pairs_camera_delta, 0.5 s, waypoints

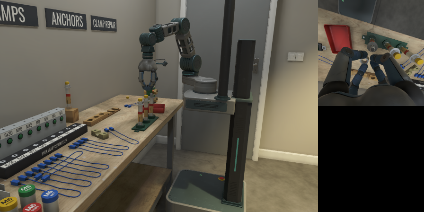R -65 -106 1434, -2 97 26, -74 16 -65, 16, tips 0 -26 156, 9 0 158, 0 9 158, -27 0 156. Base. Camera 452, 1 -97 -26

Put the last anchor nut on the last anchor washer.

position x=+20 y=+11 z=-24 rotation rx=-0.2 ry=+5.1 rz=+1.1 grip=-15 thumb thumb_x=+0 thumb_y=+7 thumb_z=-3 index index_x=-18 index_y=+0 index_z=-10 middle middle_x=+0 middle_y=-18 middle_z=-10 ring ring_x=+13 ring_y=+0 ring_z=-6 | base forward=+0 left=+0 turn_left=+0.0
